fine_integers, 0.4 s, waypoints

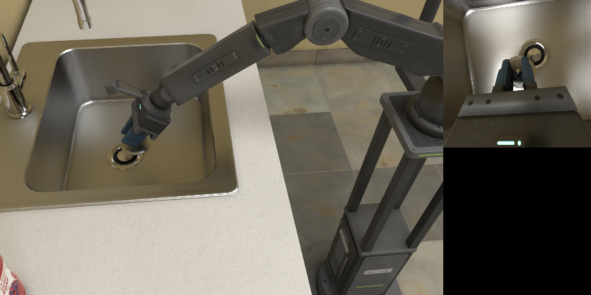R 681 -61 850, 62 7 -78, 11 -99 0, 19. Camera 540 642 1571, -7 -67 -74, -100 9 1
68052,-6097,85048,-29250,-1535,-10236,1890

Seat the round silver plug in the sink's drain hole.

68686,-7375,81946,-29296,-1273,-10327,0
